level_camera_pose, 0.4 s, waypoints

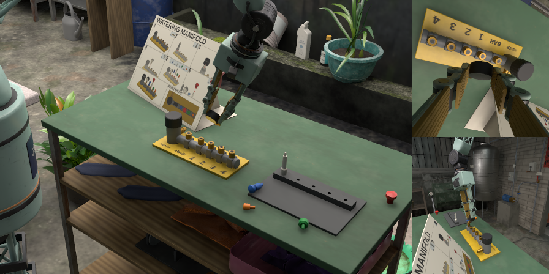R 36 807 1489, -31 92 23, -84 -38 40, 40. Base. Camera 976, 0 52 86, 100 -1 0
R509702622469592523416462540040 B500500500

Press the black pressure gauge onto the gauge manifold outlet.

R496703633438578492429449549031
